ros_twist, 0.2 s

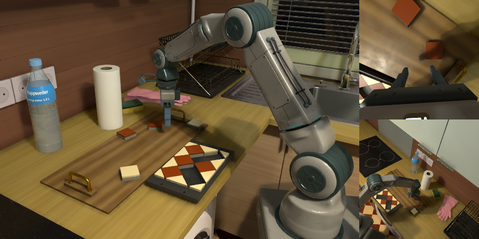R 482 -365 64, -1 1 -100, 20 -98 -1, 58. Base. Camera 320 667 559, 10 -90 -43, -99 -12 2

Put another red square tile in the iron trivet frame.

twist: {linear: {x: 0.135, y: -0.098, z: -0.022}, angular: {x: -0.01, y: 0.00, z: -0.17}}
gripper: {position: 0.058}
cmd_vel: {linear: {x: 0.000, y: 0.000}, angular: {z: 0.00}}
